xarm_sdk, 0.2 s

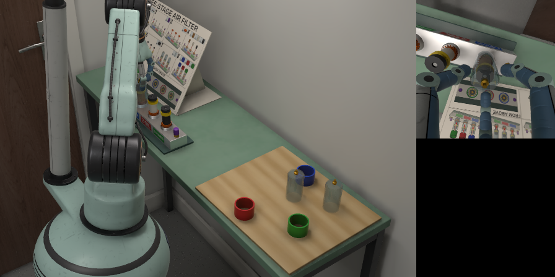R 300 491 981, 0 -1 -100, 25 97 -1, 51, tips 0 -33 147, 30 17 147, -29 17 147. Base. Camera -465 -1045 1991, 45 67 -59, 83 -56 -1
arm.set_servo_cartesian([299.6, 491.1, 981.4, -179.7, 0.1, 165.5])
arm.set_gripper_position(307)
arm.move_thumb(0.0, -33.4, 146.7)
arm.move_index(29.5, 16.9, 147.2)
arm.move_middle(-29.0, 16.8, 147.0)
base.move(0.0, 0.0, 0.0)

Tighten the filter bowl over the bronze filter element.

arm.set_servo_cartesian([299.5, 491.0, 981.5, -179.6, -0.6, 194.0])
arm.set_gripper_position(309)
arm.move_thumb(0.0, -33.5, 146.7)
arm.move_index(29.2, 16.7, 147.2)
arm.move_middle(-29.7, 17.0, 147.0)
base.move(-0.1, 0.1, 0.0)
